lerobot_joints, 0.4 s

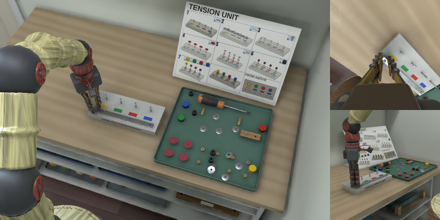R joints -33 11 32 94 0 43 -31, 487 296 53, 0 0 -100, 90 -45 0, 15. Torso joints 141. Camera 35 -401 1153, 44 35 -83, 60 -80 -3
{"j1.pos": -32.9, "j2.pos": 11.3, "j3.pos": 31.8, "j4.pos": 93.7, "j5.pos": 0.2, "j6.pos": 43.2, "j7.pos": -30.8, "grip.pos": 11, "t1.pos": 141.0}

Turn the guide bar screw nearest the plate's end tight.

{"j1.pos": -33.1, "j2.pos": 10.7, "j3.pos": 32.1, "j4.pos": 94.3, "j5.pos": 0.4, "j6.pos": 43.1, "j7.pos": -81.7, "grip.pos": 11, "t1.pos": 141.0}
